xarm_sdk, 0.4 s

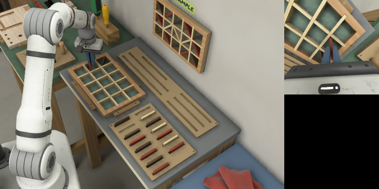R 352 496 40, 0 0 -100, -87 50 0, 7. Camera 196 -602 1049, 23 62 -75, 94 -34 0
arm.set_servo_cartesian([351.8, 495.5, 39.6, -179.9, -0.1, -119.8])
arm.set_gripper_position(53)

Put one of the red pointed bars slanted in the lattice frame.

arm.set_servo_cartesian([351.6, 494.3, 36.7, -179.9, -0.2, -119.8])
arm.set_gripper_position(0)
